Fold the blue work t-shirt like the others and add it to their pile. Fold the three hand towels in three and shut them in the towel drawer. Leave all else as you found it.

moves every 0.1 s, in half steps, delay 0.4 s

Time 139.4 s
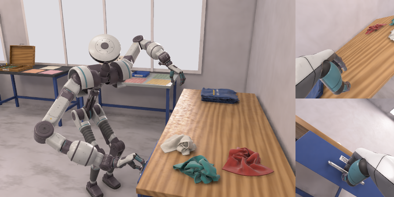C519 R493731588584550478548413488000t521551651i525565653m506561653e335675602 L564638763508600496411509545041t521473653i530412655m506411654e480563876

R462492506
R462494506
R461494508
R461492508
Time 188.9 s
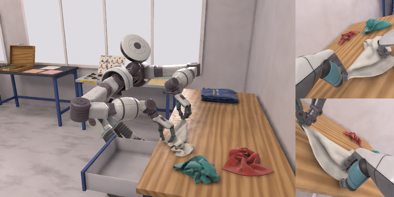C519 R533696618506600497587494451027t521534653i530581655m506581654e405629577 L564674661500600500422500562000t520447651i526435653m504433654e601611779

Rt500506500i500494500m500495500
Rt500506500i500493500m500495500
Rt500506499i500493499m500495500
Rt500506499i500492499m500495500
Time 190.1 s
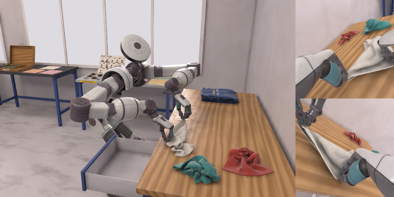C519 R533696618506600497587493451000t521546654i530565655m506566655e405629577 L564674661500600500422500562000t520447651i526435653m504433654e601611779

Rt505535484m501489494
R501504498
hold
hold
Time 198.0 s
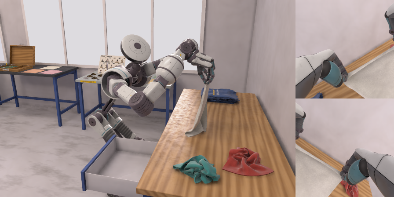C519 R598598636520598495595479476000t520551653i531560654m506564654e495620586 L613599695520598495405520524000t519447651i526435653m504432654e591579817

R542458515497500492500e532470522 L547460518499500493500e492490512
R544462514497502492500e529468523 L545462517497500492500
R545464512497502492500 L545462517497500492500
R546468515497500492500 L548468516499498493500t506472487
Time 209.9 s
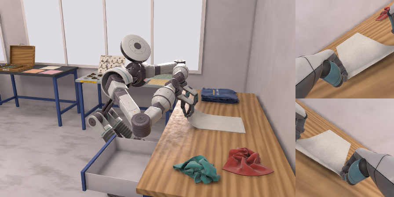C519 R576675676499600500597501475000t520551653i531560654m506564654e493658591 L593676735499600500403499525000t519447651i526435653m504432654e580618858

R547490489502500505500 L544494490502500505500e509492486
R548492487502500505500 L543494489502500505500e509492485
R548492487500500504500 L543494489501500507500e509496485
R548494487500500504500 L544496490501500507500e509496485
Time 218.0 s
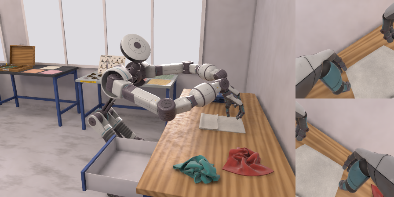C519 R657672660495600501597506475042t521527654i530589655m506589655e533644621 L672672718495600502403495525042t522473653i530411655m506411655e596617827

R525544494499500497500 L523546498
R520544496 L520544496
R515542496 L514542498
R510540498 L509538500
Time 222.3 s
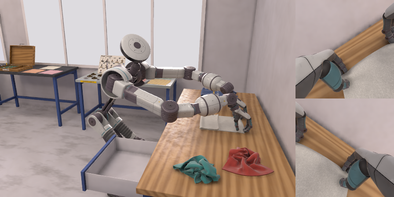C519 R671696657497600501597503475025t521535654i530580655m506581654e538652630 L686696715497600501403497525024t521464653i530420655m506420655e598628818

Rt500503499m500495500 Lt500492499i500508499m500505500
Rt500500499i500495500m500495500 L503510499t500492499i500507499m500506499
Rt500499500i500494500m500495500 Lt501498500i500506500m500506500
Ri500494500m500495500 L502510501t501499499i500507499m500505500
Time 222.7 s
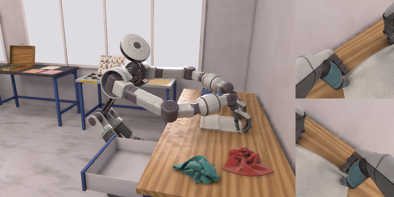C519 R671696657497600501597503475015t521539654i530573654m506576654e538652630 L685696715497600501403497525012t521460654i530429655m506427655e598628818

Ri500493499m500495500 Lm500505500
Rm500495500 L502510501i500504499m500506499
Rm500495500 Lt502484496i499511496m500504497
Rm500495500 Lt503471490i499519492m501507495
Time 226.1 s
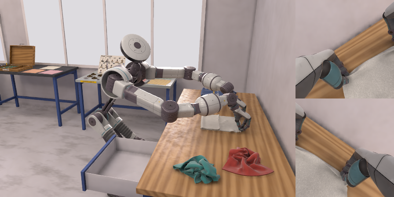C519 R671694657497600501597503475000t520550651i530559654m507558653e537652630 L685695715497600501403497525000t521457653i530437655m505437654e598627819

R479458503498500495500 L480460506500500496500e493478523
R472460507 L473458505498500495500e492476527
R468462507499500497500i498483490m499495496 L468458507
R464464510500500496500 L463466509499500497500
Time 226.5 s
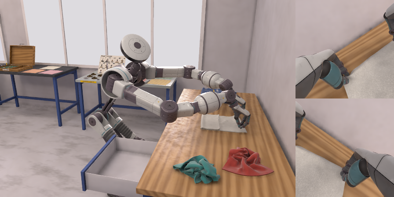C519 R668687657500600500597500475000t520550651i530559654m507558653e535650626 L683687717500600500403500525000t521457653i530437655m505437653e597625822

R462470511500500496500t505525489i498484491m500496497 L460470510500500496500
R460474510500500496500t504516493i499488494m500498499e476494467 L460474510498502495500
R458478509498500495500t502509496i499493496m500501500e475496468 L458478509498500495500
R456478510498498495500t501501499i499498499m499503501 L456480510500500496500
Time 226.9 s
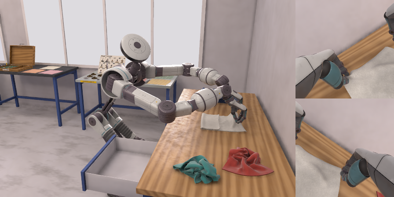C519 R662678659504600499597496475000t520552650i530561654m506559652e531650620 L677678718504600499403504525000t521457653i530437655m505437653e595621829

R453482511500498496500t500494501i499502501m499504502 L453480511500500496500
R452484513500500496500t500493501i500502501m499504502 L452484513498500495500e486490531
R452486513498500495500 L450486512498500495500
R450490512498500495500t501503499i500497498m501499499 L450488512498500495500
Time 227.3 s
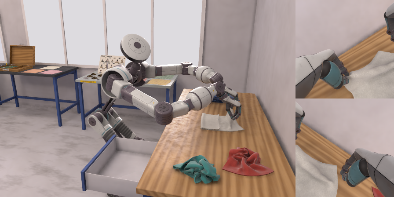C519 R654674661508600498596492475000t520553650i531562654m506560653e527649615 L669674720508600498403509525000t521457653i530437655m505437653e593620834

R450494512500500496500t503518494i499488495m501494497 L450494512500500496500
R453498511500500496500t504529488i498481491m501490495e473506477 L453500511500502496500
R453506511498500495500t500492503i499504502m500503502 L453504511498500495500e486500525
R452512513498500495500t501493503i502504502 L450510512498500495500
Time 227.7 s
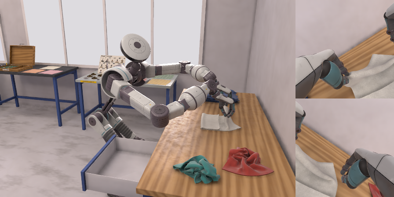C519 R643670663513599496596486475000t520546651i531564655m505564654e520651609 L658670723513599497404514524000t521456653i530437655m505437653e590618841

R452514513498500495500t502495503 L450514512499500493500
R450518512498500495500i501501500 L452520513499500493500
R452522513498500495500t500502500 L453524511498500495500
R456524510498500495500t501503500i499500500e468518483 L456524510498500495500e489508519
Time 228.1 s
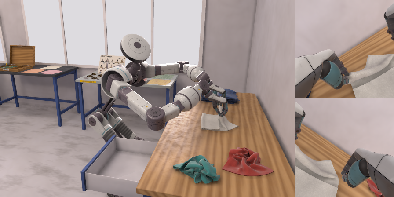C519 R633670666518598495595481476000t519549651i528564655m505562654e514653604 L648670725518598495405519524000t521456653i530437655m505437653e586619848

R457526511498500495500t501503500i500499500e470516484 L456526510499500493500
R460528510498500495500t501503501e472520489 L460526510501500494500
R463528509498500495500t501503499i500496498m500498499e471522491 L463530509500500496500
R465532508500500496500t502517494i499487495m501493497e471522491 L465532508498500495500
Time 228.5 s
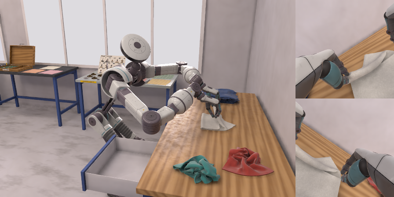C519 R621675669524597494594475476000t520547653i530566655m505565655e505659599 L636675728524597494406525524000t521456653i531437655m505437653e583622854

R468536507500500496500t504529487i498480490m501490494e471520491 L467536509498502495500
R472538509498500495500t503522490i498485493m501494496 L472536509500500496500
R477534507t502513495i498490496m500498499 L477534507
R482530505499500497500t501505497i499495498m500500501 L482530505499500497500
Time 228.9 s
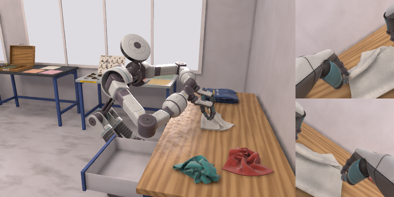C519 R613681671528596493593471476000t521551652i531564654m506562654e498664597 L628681730529595493408530524000t521456653i531436655m505437653e581625857

R488524503t501497500i501500500m500502501 L486524502
R489520504501500498500t500497500 L490520502501500498500
R493514501 L493514501501500498500
R496508500 L496508500
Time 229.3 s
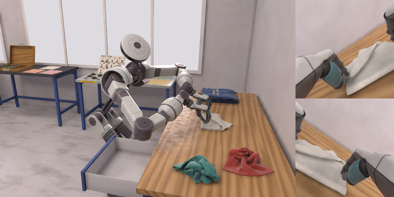C519 R608687672531595492592468476000t520553652i530564654m506561653e494667596 L623687732531595492408532523000t521456653i531436655m505437653e580628858

R498502499498500499500t501506498i500496498m500499499
R500500500t503518493i499488495m500494497
R500500500500500500500t503522491i499486494m501493497
Rt503516494i499490496m501495498
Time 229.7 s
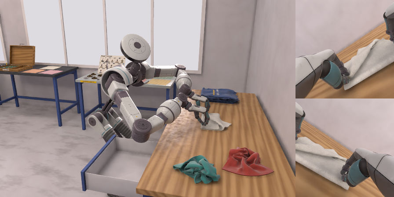C519 R606691673532594492591467476000t520549652i531564654m506563654e491671596 L621691732533594492409534523000t521456653i531436655m505437653e579631858

R503490499501498503500t502505497i499499499m500504500
R507478499501494507500t500484501i500516502m499513501
R512464497502492510500t499470502i501529503m499527502e517464492
R516458499503488512500t500472502i500526501m500522501
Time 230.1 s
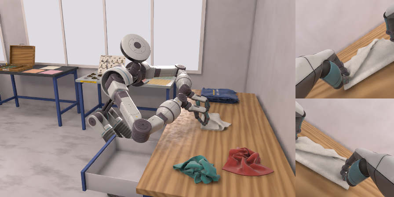C519 R606691673533594491591466476000t520553651i533562654m506562653e491671596 L621691732533594492409534524000t521456653i531436655m505437653e579631858

R522462499503482512500t500484501i498515499m500515500
R529472500501476512500m500506500
R535480505499470511500t501499501
R540484510500468509500t501501500i499500500
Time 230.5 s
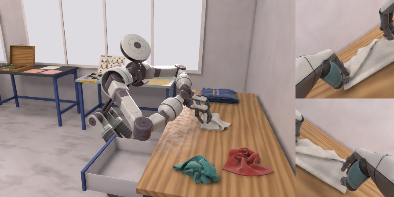C519 R608684673527596494595473482038t520528652i533588656m505585655e494664595 L621691732533594492409534523000t521456653i531436655m505437653e579631858

R545486512500468509500
R548488516500468509500t500501500
R552490520501468507500t500501501i500499500e541472517
R554492521501468507500
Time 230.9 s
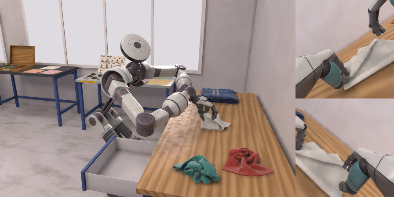C519 R614680674520598498598480499049t521523653i531592655m506591655e498659595 L621691732533594492409534524000t521456653i531436655m505437653e579631858

R555496519498468508500
R555496519498470508500
R554498521499470506500
R552502520500468504500
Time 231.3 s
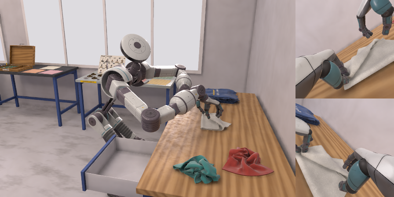C519 R626677678512599502596488526047t521524653i530592655m506591655e508652599 L621691732533594492409534524000t521456653i531436655m505437653e579631858

R555510519500468504500
R559516521498468504500
R555526519496468503500
R547532518496470503500
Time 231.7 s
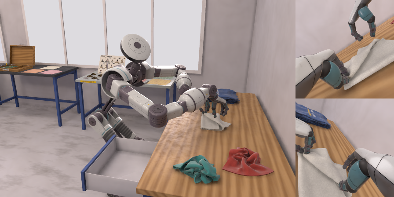C519 R638677682505600503587494549046t521525654i530591655m506591655e520649607 L621691732533594492409534523000t521456653i531436655m505437653e579631858

R532536511497476501500
R519536507498484499500e519506526 L500500500
R510536502500492500500
R506532501500496500500
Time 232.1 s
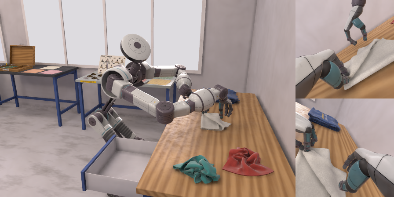C519 R648682686502600502575497566046t521525654i530591655m506591655e529648617 L621691732533594492409534523000t521456653i531436655m505437653e579631858

R502528501
R502520501
R500510500
R500504500500498500500
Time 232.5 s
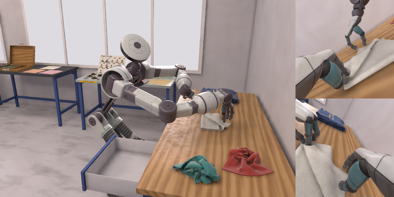C519 R653691687500600502567498574046t521525654i530591655m506591655e534651624 L621691732533594492409534524000t521456653i531436655m505437653e579631858

hold
hold
hold
R500502500
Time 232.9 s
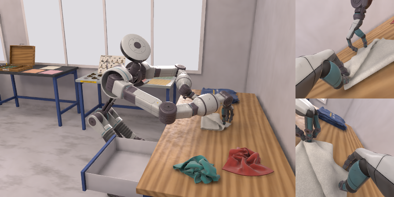C519 R653693687501600502566498575046t521525654i530591655m506591655e534652625 L621691732533594492409534524000t521456653i531436655m505437653e579631858

R500504500
R500506500
R500508500
R500508500
R500506500
R500506500
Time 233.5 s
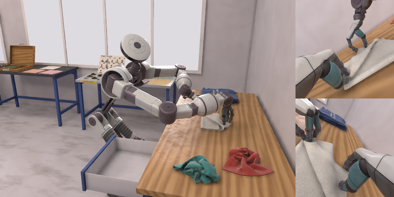C519 R653694687501600502566498575046t521525654i530591655m506591655e534653625 L621691732533594492409534524000t521456653i531436655m505437653e579631858

R500506500
R500506500
hold
R500506500t501500499i499500500
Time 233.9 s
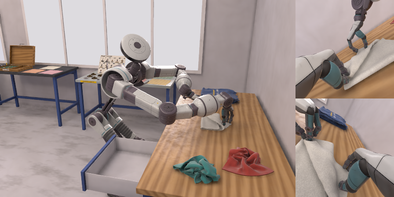C519 R653695687501600502566498575046t521525654i530591655m506591655e534653625 L621691732533594492409534524000t521456653i531436655m505437653e579631858

hold
R500508500
hold
Rm501500500
hold
Rm501501500
Ri501500500
Rt501501501m500501500
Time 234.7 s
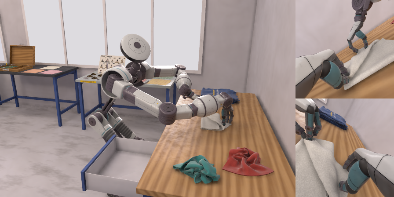C519 R653696687501600502566498575047t521524653i529591655m506591655e534654626 L621691732533594492409534524000t521456653i531436655m505437653e579631858

hold
Ri500498500m499499500
Rt500504500i500495500m499495500
Rt500505500i500495500
Rt500506500i500495500m500495500
Ri500494500m500495500
Rt501505500i500494500m500495500
Rt501506500i500494500m500495500
Rt501506500i500494500m500495500
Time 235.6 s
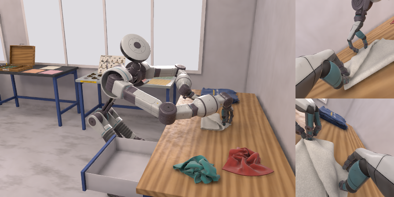C519 R653696687501600502566498575040t521527653i530587655m506587654e534654626 L621691732533594492409534524000t521456653i531436655m505437653e579631858

R500506500t500506500i500494500m500495500
Rt500506499i500494499m500495500
Rt500507499i500494499m500495500
R501508498t500506500i500494500m500495500
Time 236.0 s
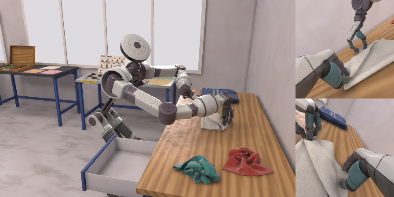C519 R653696687501600502566498575029t521531654i530580655m506581654e534654626 L621691732533594492409534524000t521456653i531436655m505437653e579631858

Rm500495500
Rt500505500i500495500m500495500
Rt500507500i500494500m500495500
Rt500507500i500494500m500495500
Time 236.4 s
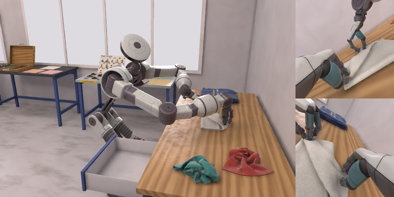C519 R653696688501600502566498575015t521538653i530573654m506574654e534654626 L621691732533594492409534524000t521456653i531436655m505437653e579631858

R500508500t500503499i500493499m500494500
R500508500i500493499m500494500
Rm500494500
Rt501518495i499491496m501496497
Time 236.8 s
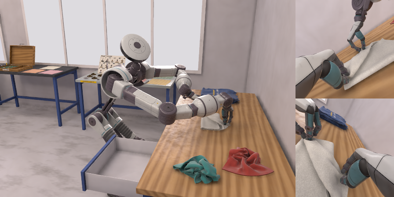C519 R653696687501600502566498575008t521541654i530569655m506569655e534654626 L621691732533594492409534523000t521456653i531436655m505437653e579631858

Rt503531490i498484493m501493495
Rt504541483i498479489m501490493
Ri499479489
Ri500477489
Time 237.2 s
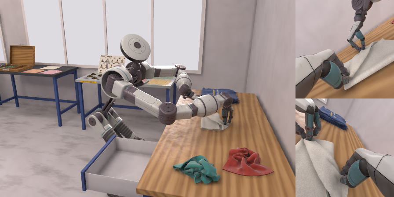C519 R653695688501600502566498575002t521541654i530563655m505564655e534654626 L621691732533594492409534523000t521456653i531436655m505437653e579631858

R500508500t504537484
hold
hold
hold
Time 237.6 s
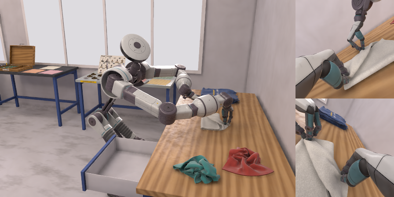C519 R653695687501600502566498575000t522545653i530563655m505563654e534654625 L621691732533594492409534524000t521456653i531436655m505437653e579631858

hold
hold
hold
hold
R500506500
hold
hold
R500508500
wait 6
R500498500500502500500
R500492500500504500500
R499484497498506499500m501490495
R497474496498508499500
R495466497498510499500t504537484
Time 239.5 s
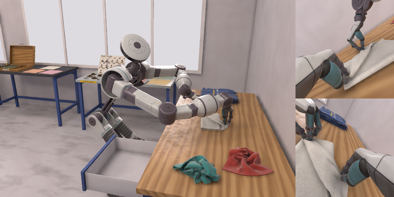C519 R653695688501600502566498575000t521546653i530563655m505563654e534654625 L621691732533594492409534524000t521456653i531436655m505437653e579631858

R492462498500510500500m502490495
R491462496501514498500
R488464492502520496500i499475488
R482468492502522496500
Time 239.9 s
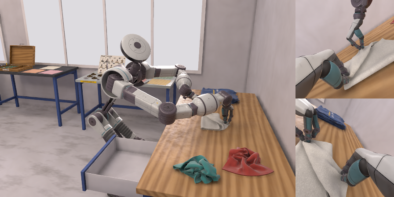C519 R652691687501600501570498571000t521546653i530563655m505562654e533651623 L621691732533594492409534524000t521456653i531436655m505437653e579631858

R477470492504522495500m501489494e473488463
R474470490504524495500e471490462
R470472488503524495500e470494464
R466476488502522496500
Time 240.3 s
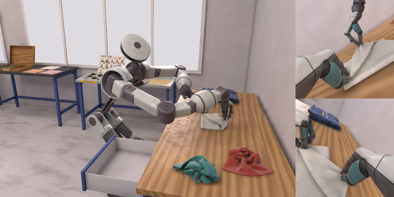C519 R650683686503600501578497562000t521547654i529563655m506563654e529649618 L621691732533594492409534524000t521456653i531436655m505437653e579631858

R464476488504522497500
R468482489504518497500
R477488492501512498500
R488494497500506500500i499475488
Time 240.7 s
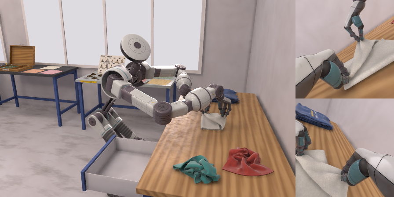C519 R645677684507600503587493549000t521547654i529563655m507563654e524648611 L621691732533594492409534524000t521456653i531436655m505437653e579631858

hold
hold
R501500498500500500500
hold
